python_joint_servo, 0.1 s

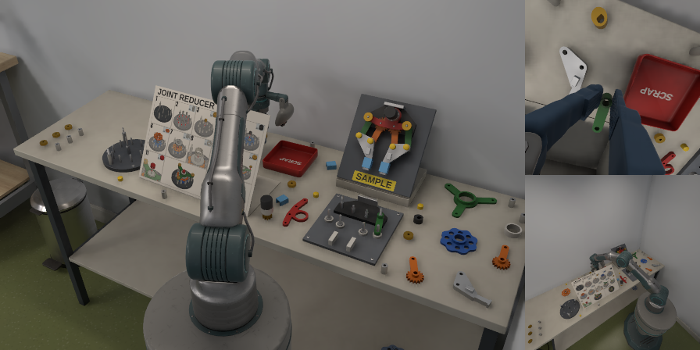R joints -35 49 68 0 62 -157, 596 392 918, 1 0 -100, 21 -98 0, 17. Torso joints 143. Base. Camera -535 -681 1911, 59 56 -59, 66 -75 -5
arm.servo_j([-0.608, 0.856, 1.192, -0.005, 1.086, -2.746])
arm.gripper.move(0.017)
torso.move(0.143)
base.move(0.000, 0.000, 0.000)

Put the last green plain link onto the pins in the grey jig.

arm.servo_j([-0.606, 0.854, 1.193, -0.004, 1.085, -2.748])
arm.gripper.move(0.010)
base.move(0.001, -0.004, 0.000)
